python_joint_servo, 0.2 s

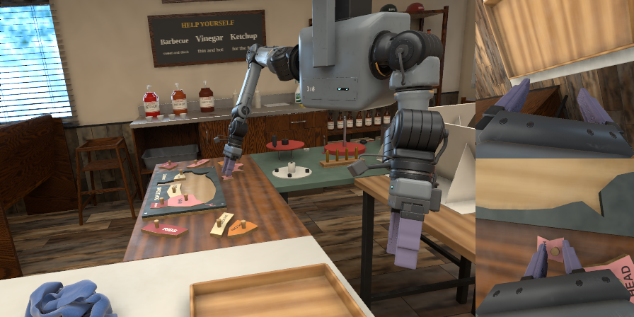R joints 58 114 -123 123 -6 -17 -95, 181 -528 36, 37 -5 -93, -13 -99 0, 32. L joints 6 6 26 121 17 -108 87, 434 468 173, 34 13 -93, -73 -59 -35, 94. Torso joints 455. Base. Camera 911 740 487, -51 -82 -26, -83 55 -7
right.servo_j([1.015, 1.998, -2.139, 2.155, -0.098, -0.292, -1.651])
right.gripper.move(0.032)
left.servo_j([0.097, 0.107, 0.457, 2.111, 0.288, -1.883, 1.513])
left.gripper.move(0.094)
torso.move(0.455)
base.move(0.000, 0.000, 0.000)

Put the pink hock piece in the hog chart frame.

right.servo_j([1.015, 1.984, -2.151, 2.146, -0.083, -0.295, -1.651])
right.gripper.move(0.000)
